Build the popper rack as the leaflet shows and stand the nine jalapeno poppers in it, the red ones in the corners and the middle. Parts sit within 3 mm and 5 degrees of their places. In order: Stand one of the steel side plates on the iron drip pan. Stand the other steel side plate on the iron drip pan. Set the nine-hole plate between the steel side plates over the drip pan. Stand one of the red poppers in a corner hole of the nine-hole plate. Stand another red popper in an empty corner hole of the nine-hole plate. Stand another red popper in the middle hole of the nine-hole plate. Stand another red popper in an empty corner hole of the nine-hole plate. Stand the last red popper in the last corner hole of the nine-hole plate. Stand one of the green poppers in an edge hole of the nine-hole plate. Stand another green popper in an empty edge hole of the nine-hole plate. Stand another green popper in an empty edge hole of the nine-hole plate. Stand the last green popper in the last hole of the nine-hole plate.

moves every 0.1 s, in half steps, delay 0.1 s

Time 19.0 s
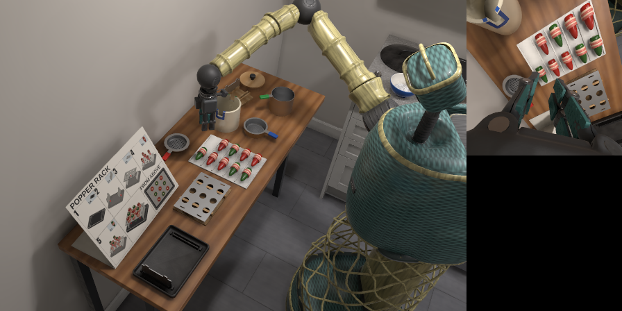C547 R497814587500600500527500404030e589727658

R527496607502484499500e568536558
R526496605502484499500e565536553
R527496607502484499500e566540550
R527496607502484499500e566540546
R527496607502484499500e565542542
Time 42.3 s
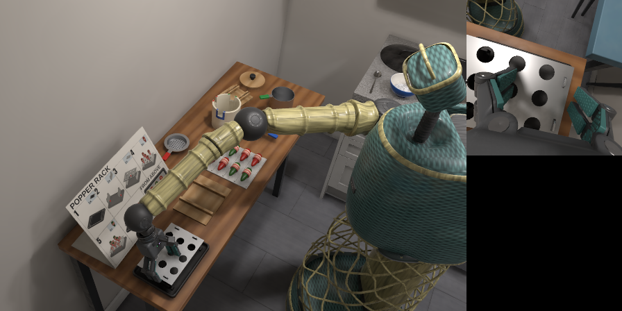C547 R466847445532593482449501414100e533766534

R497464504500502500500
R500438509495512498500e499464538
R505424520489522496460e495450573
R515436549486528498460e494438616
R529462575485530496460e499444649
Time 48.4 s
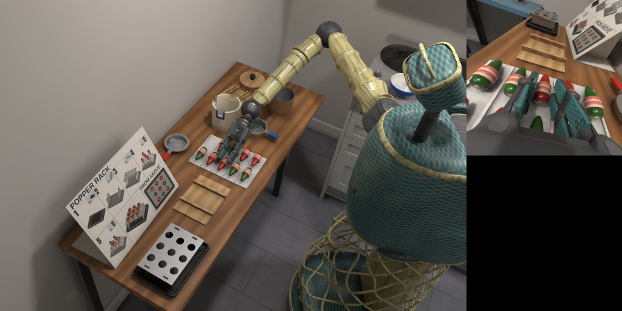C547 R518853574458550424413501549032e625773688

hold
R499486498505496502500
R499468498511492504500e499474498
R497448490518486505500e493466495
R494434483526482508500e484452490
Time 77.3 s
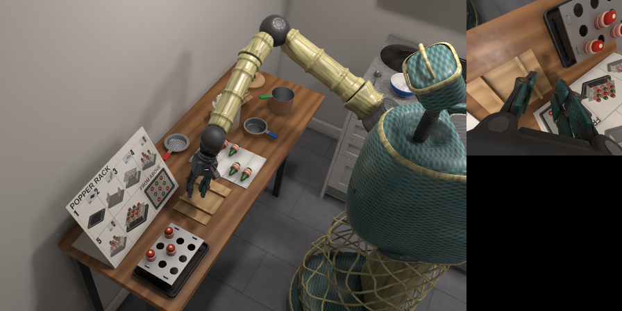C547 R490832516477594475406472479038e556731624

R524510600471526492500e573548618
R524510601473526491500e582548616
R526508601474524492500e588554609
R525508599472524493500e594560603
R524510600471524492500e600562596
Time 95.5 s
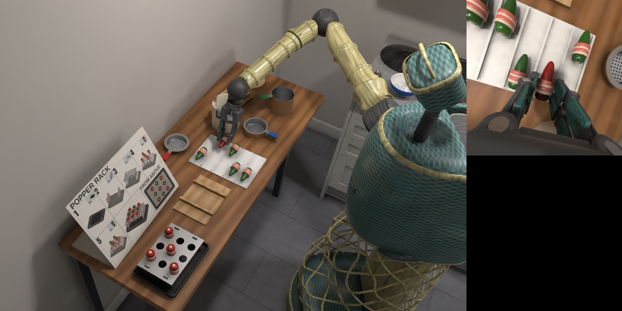C547 R517847599484596477410495544032e616754682

R487442442528476507500e441432455
R483458424528478507500e421424438
R479474406528478507500e404422420
R477484398528476507500e397426405
R478488395528476507500e399432396
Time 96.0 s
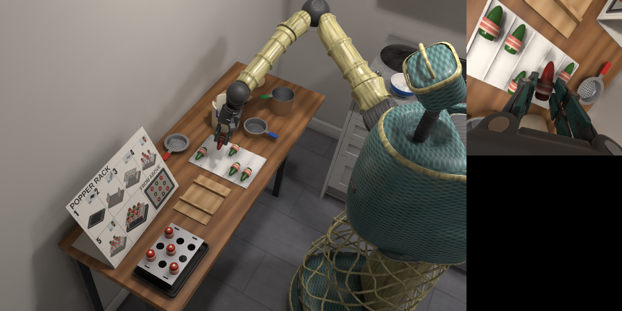C547 R512833582480598498404480520032e598735668

R478488395526476508500e406438388
R478488395526476508500e412444382
R479490397526478508500e419452377
R480490394525478510500e427454371
R480490394526476508500e435462369
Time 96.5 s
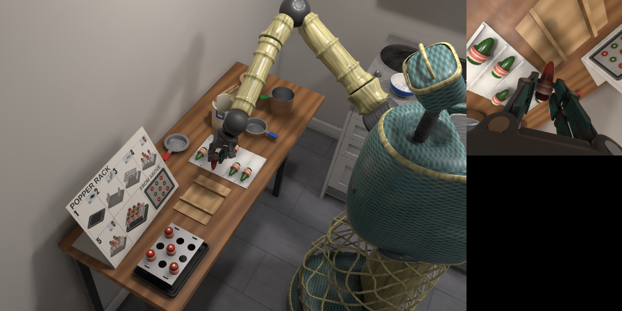C547 R506831553472594518404473492032e572718636

R480490394526476508500e440470367
R479490397526476508500e449476367
R481490396526476508500e458478363
R480490394527476509500e464484362
R480490394527476509500e472490365
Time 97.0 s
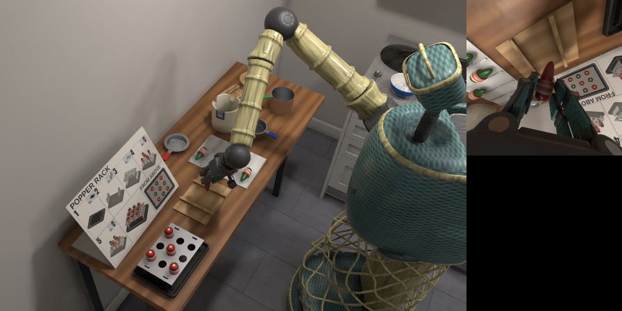C547 R500828525459585533411472463032e556710598

R481492396526478508500e480496366
R481494396526478508500e486500369
R483492395526476508500e493502370
R482492393527476509500e499506374
R481492396527476509500e504510378
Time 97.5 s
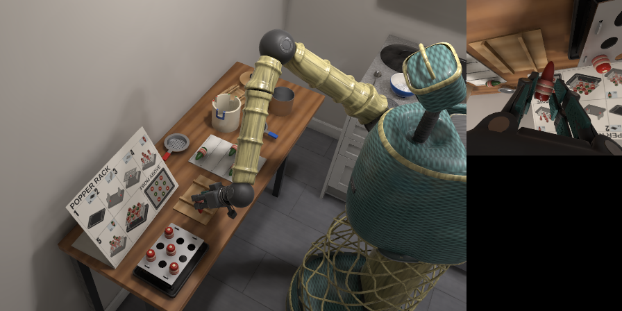C547 R494826495445572543424479438032e550709560

R481494396526476508500e510514382
R483496400526476508500e512518387
R485504409526476508500e513522398
R490522438522478509500e507528423
R496538469517482507500e492540460
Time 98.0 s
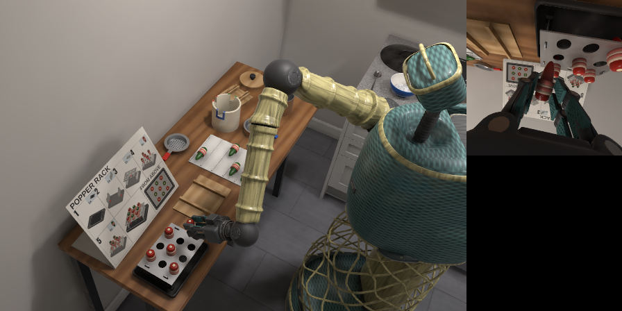C547 R489825467431556546441493419032e553714528

R498536492511488504500e481540489
R498524501508494503500e481530502
R501512502e488518503
R502504499500498500500
hold
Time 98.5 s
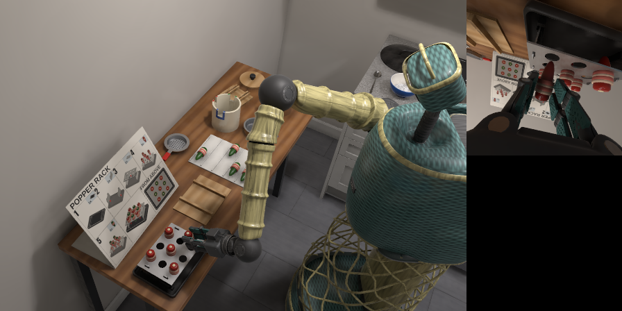C547 R488833463425548544449500414032e549722523

hold
hold
hold
R501500502
hold
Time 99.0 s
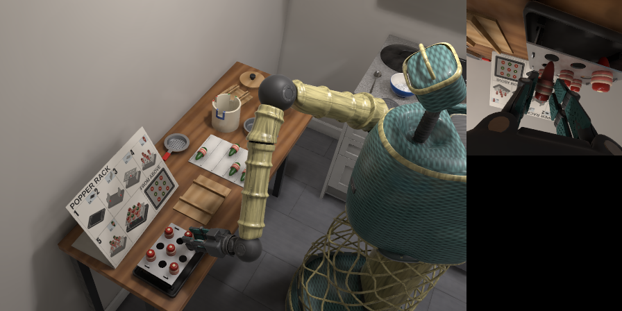C547 R488833463424549543450499413032e549722524

hold
R500500500
hold
hold
R504510498e493514499
R507522497502502499500e484530503
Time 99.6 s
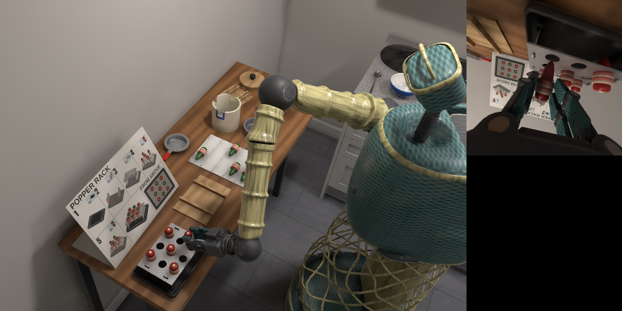C547 R488833463424549544450499414032e549722524

R505530497e476544509
R505532496e480540505
R504526498e491524495
R504516498501500502506e497512493
R504506498
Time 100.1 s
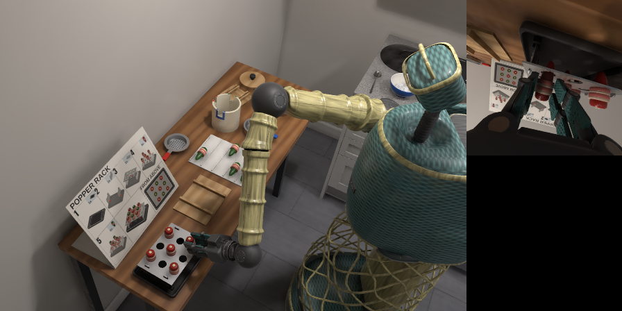C547 R490841463425549545449500414032e545731525

hold
hold
R500500500
hold
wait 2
R502488499495502498500
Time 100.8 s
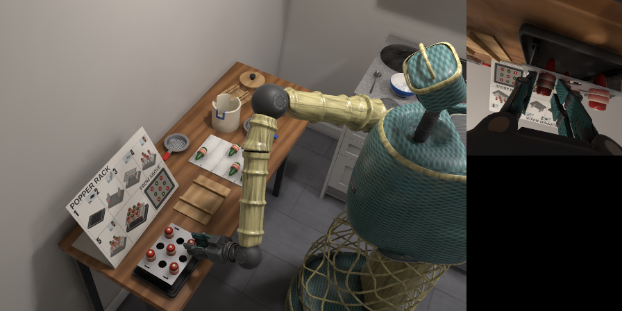C547 R490841463425548545449500414038e545732524

R501474497488504497500
R501458502480508494500
R503448505474510492500e496472564
R507450514470512492500e494474579
R512462525467514491500e493480586
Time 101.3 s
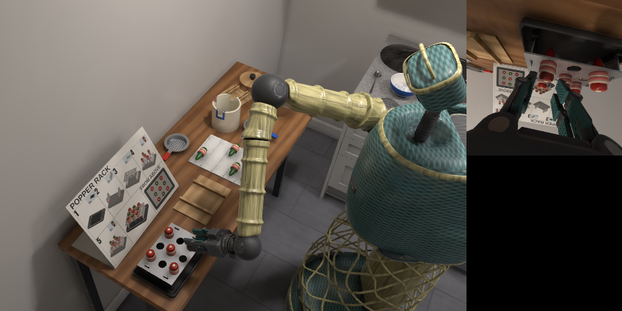C547 R490833463429557541444490418038e544726533

R516478537466514490500e491486596
R519490549466514490500e491494602
R522500556467514491500e493500605
R524504559467514491500e496506611
R525504561469514491500e498510612
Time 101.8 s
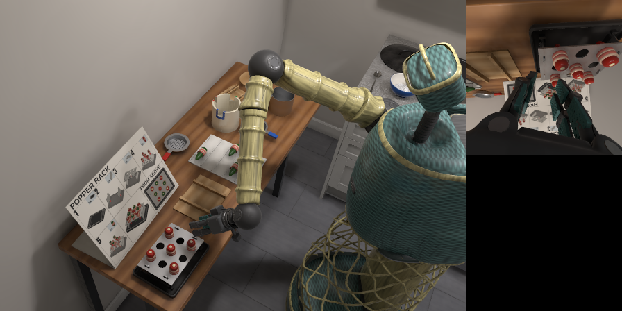C547 R495827474439574529433471432038e542723560

R524504564469514491500e503514616
R524506564466514490500e509518620
R524508564466514490500e514522622
R524506564467514491500e519528622
R524504564469514491500e526532623
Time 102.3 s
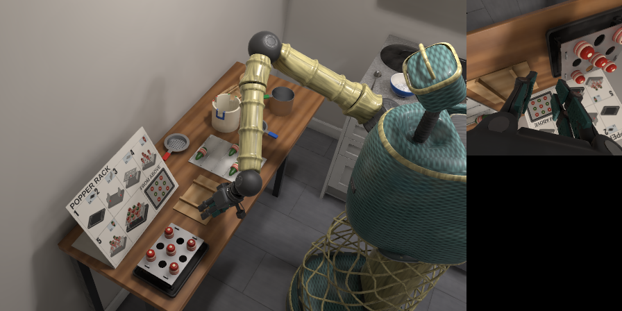C547 R502829491449585511422459453038e544727592

R524506564469512491500
R524506564466512490500
R522506565467514491500e546544622
R521506563469514491500e548572628
R523506562469512491500e555598627
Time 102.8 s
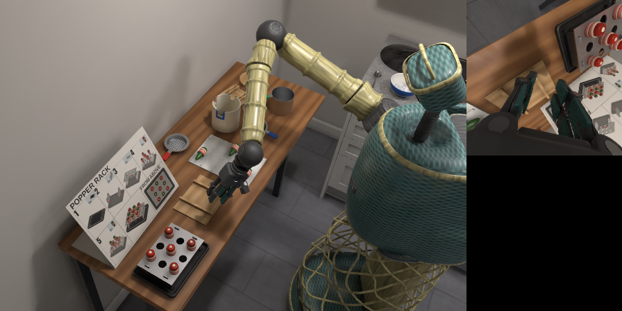C547 R509830509456589489414454478038e554737626

R523508567469512491500e567604625
R523508571467514491500e581594618
R524508568467514491500e590578608
R526508567467514491500e598558597
R524508568467514491500e605546589
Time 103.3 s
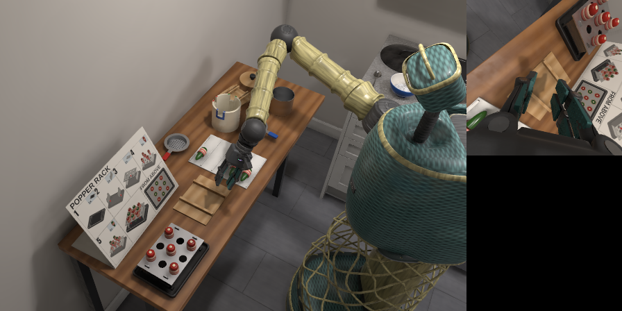C547 R516832527460586467409459503038e574762659

R524508568467512491500e611546582
R524508568466512490500
R523510571466514490500
R523510571467514491500
R525510570467512491500
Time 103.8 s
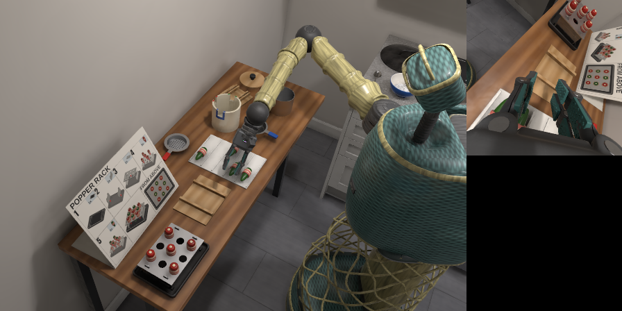C547 R522834547461575446408472527038e605774680

R525512570467512491500
R521518563469514491500
R520524555469512491500
R511530537472510493500
R503534521478510495500
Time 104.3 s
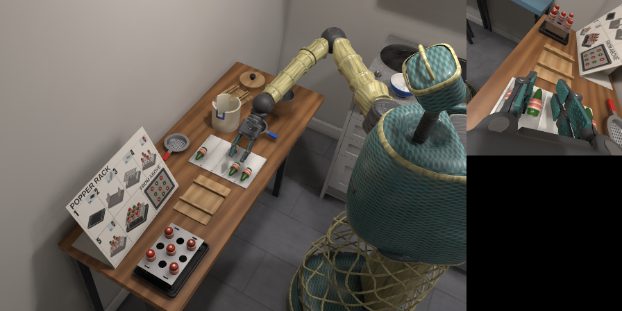C547 R529839565459559430411491544038e634781690

R501530506485508496500
R501520502492504497500
R500508500
R500502500
R499500498500500500500
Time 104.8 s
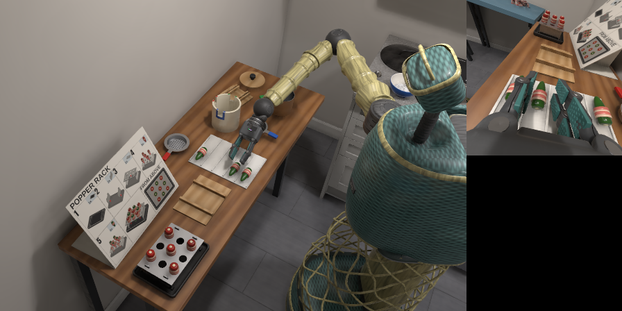C547 R530845568457551425413500550038e638783691

hold
R501500497
R501508497
R501518497497498499500
R502526499
R502530499
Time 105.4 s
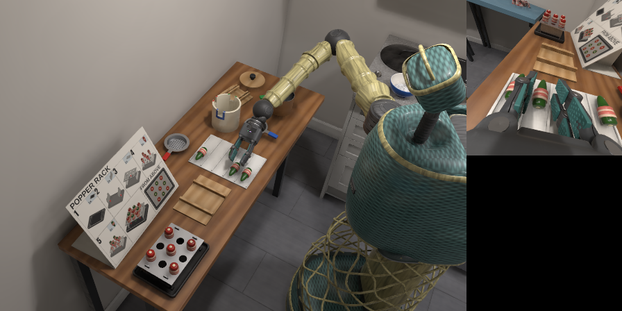C547 R530848568458550424413501549038e637784690

R502526499
R500518500
R500508500
hold
R501500497500500500492
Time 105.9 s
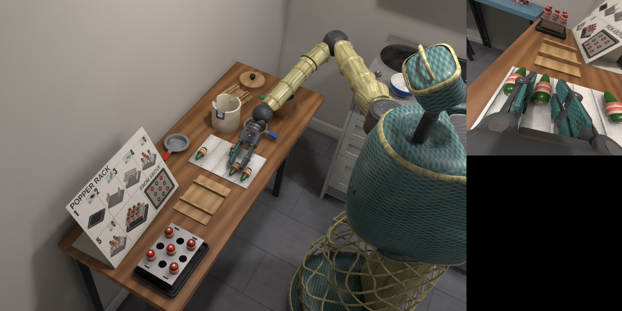C547 R530853568458550424413501549038e636785690

hold
hold
R500500500
hold
hold
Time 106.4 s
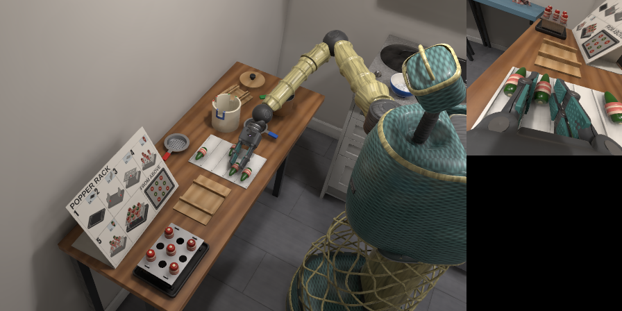C547 R530853568458550424413501549032e636785690

R499484498505496502500
R498466496511492504500
R494440492516486506500
R490422485522482505500
R483422475525478506500
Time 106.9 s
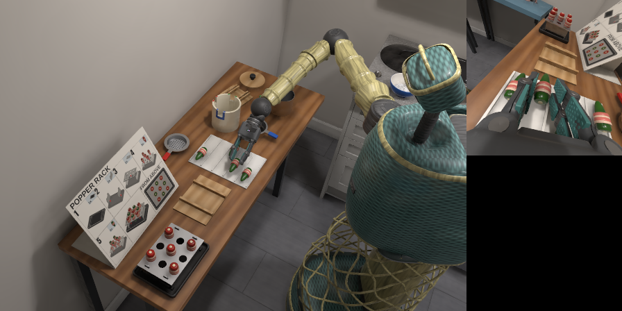C547 R529844567462555426409494542032e635783690

R475428463526476508500
R468442451529476508500e412472474
R462452440529476508500e397472465
R455466429526478508500e385464455
R448476421526478508500e373452439
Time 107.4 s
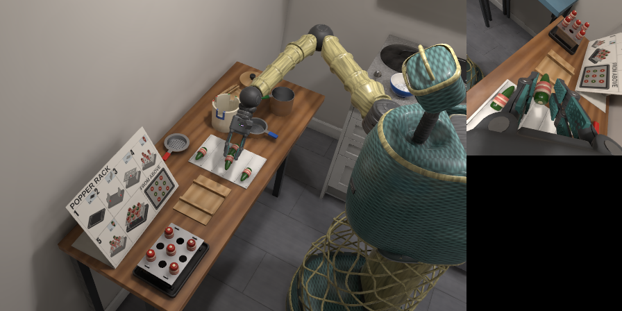C547 R520827555473571435404479517032e616775685

R445484413528476507500e371456431
R444486412529476508500
R444488412527478509500
R444488412527478509500e390454404
R444488412527478509500e398456398
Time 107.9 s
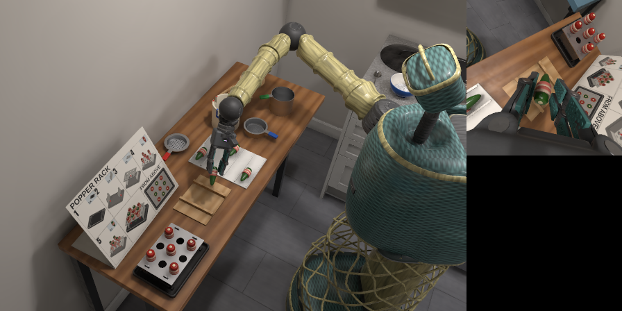C547 R505823531481585451405472489032e581762664

R444488412526478508500e407456394
R447488412526478508500e412462387
R447490412527478509500e420464381
R446490411527478509500e429462376
R446490411527476509500e436466371
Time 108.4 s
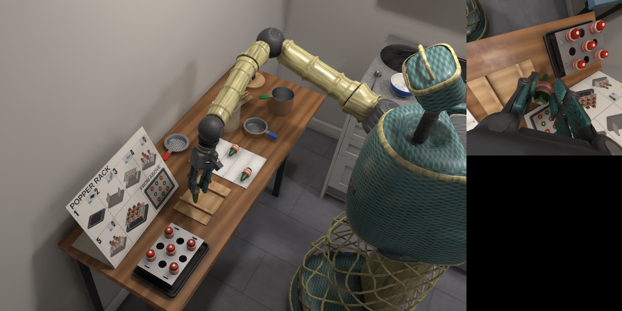C547 R489821507483594470412472461032e555751634

R446488411527476509500e444470369
R447492412527478509500e452476368
R445492413527478509500e459480364
R445492413527478509500e467482363
R448494414528476511500e474488364
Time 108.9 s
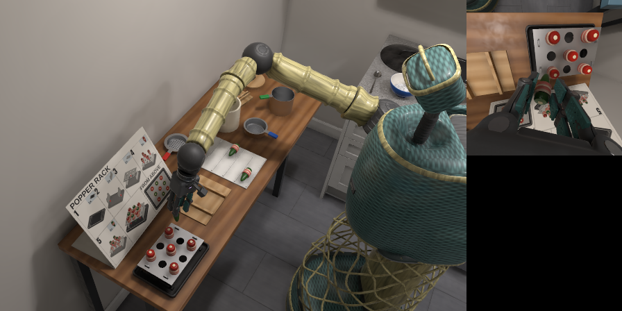C547 R472818480481598493427481434032e538743589

R452500419528476511500e480496367
R461518432527478509500e488504384
R469536450527478509500e493510403
R482548471521480507500e494516432
R491550486517484507500e495518458
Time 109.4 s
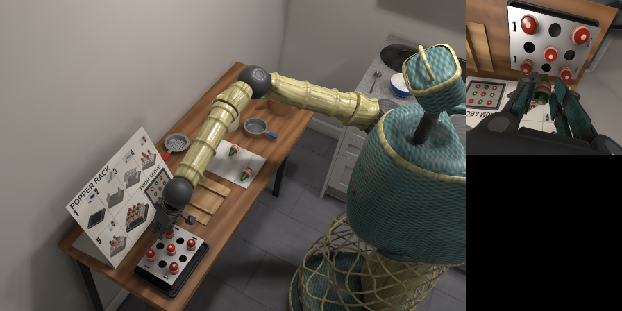C547 R463823464474596511443494418032e535744563

R499540498512490506500
R501526502506494504500
R501512502
R502504499
hold
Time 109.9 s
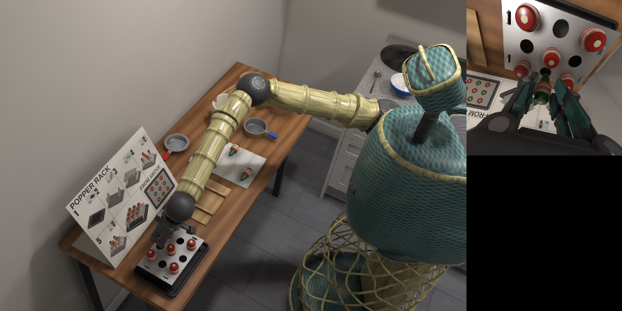C547 R462831463470594516449499414032e534747556

hold
R502512499502500499500
R506526499504500498500
R507536497504500498500
R505536497e495522494
R504528498e495520498
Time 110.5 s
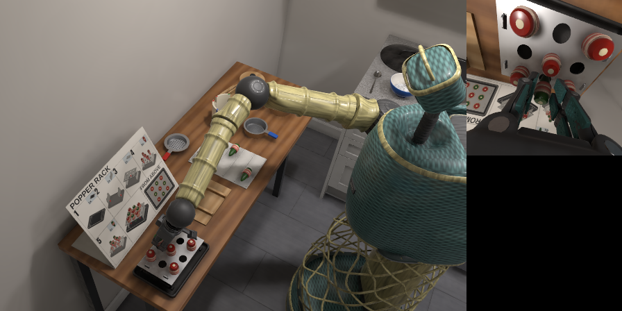C547 R463837462471594518450501414032e534748554

R504518498500500500506e497510499
R504508498
hold
R500500500
R500500500
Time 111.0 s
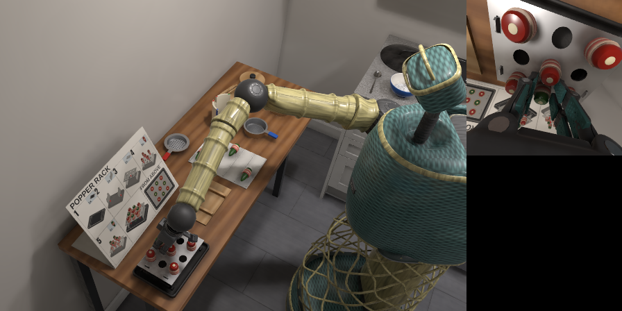C547 R464841462471594518449501414034e533751554

hold
hold
hold
R500484500496504500500
R500468500490508498500
R505450506485514496500e503484534
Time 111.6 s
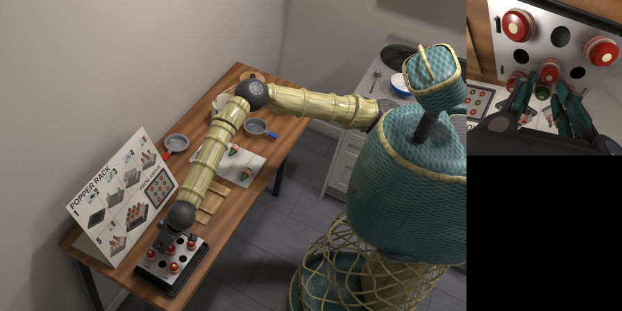C547 R464838462472594517448499415038e533751555

R512440516480520494500e503484556
R524450531474522492500
R535470545471524492500
R547492560471524492500
R553502568473524491500e515508624
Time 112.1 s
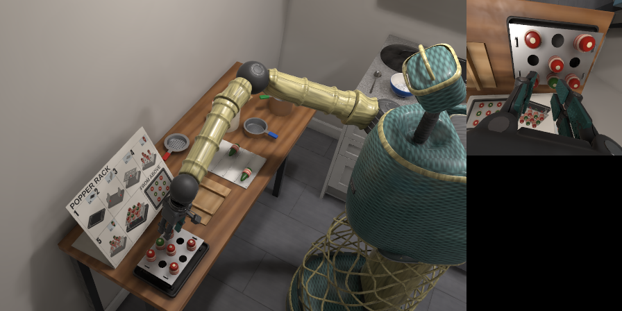C547 R470827470479598500432485429038e535746572

R557506572473524491500e521518632
R558508574471522492500e529516628
R560510573471522492500e535520628
R560510573473524491500e540526625
R557510572473524491500e547528620
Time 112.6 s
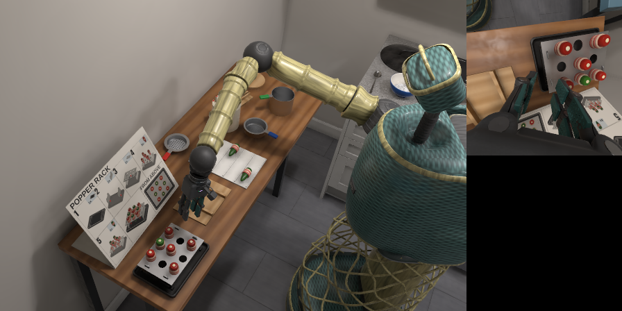C547 R486828490483596478417474451038e542749607

R558510574473524491500e554528616
R559508576473524491500e561534617
R559508576473522491500e569534615
R558510574471522492500e576538612
R558512574471524492500e583544609
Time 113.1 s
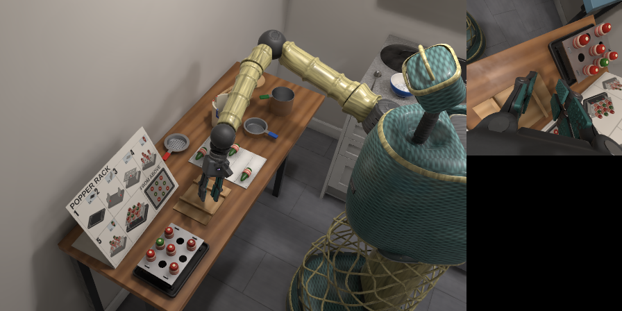C547 R502830510482589458407471479038e558757639

R557510577473524491500e592540604
R557510577474522492500e597544595
R559510576474522492500
R558510574471522492500
R558512574471522492500
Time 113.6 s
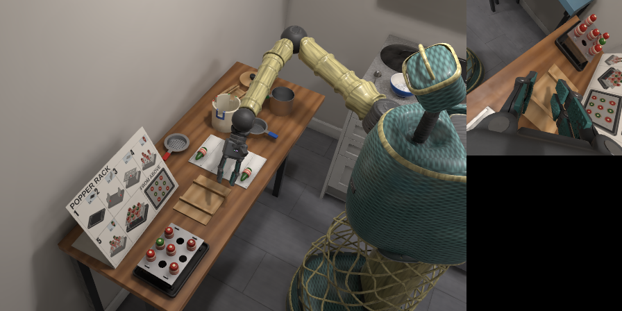C547 R518833531476577441403476508038e584768667

R559510576474524492500
R559510576474524492500
R559512576473522491500
R557514572474522492500
R550518567474522492500
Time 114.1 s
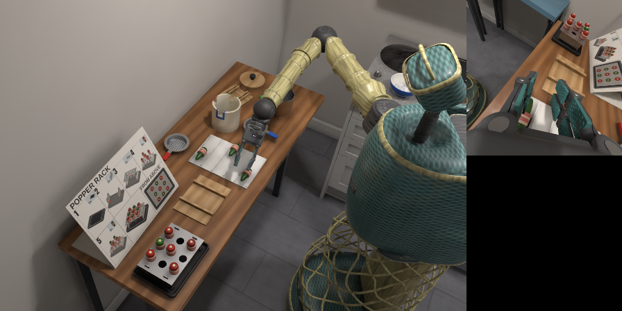C547 R535836552466562429407488534038e621778686

R536530547477518493500
R518536524482514495500
R504534509489510496500
R499524503495506498500
R502512499497504499500
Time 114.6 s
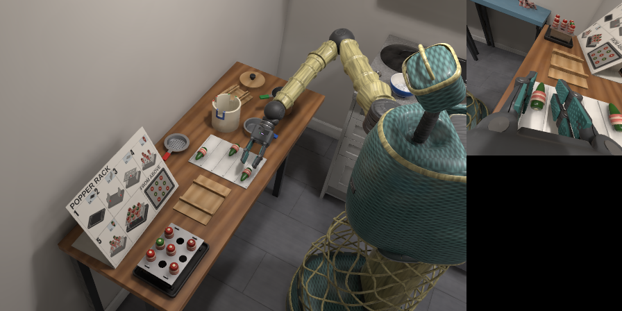C547 R541844562458551425413499549038e643783691

hold
hold
R499500498
hold
hold
hold
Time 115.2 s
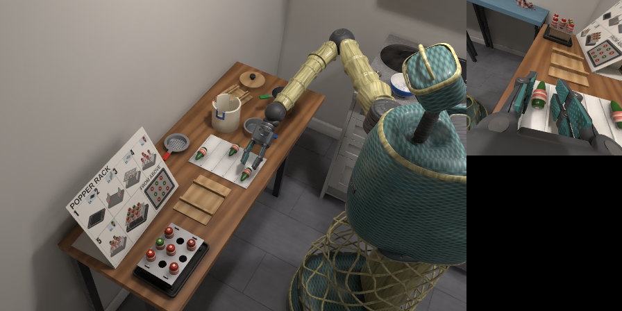C547 R541845562457551425413500550038e643783691

R498498496
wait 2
R502500499
hold
R501506497
R501516497498498501500
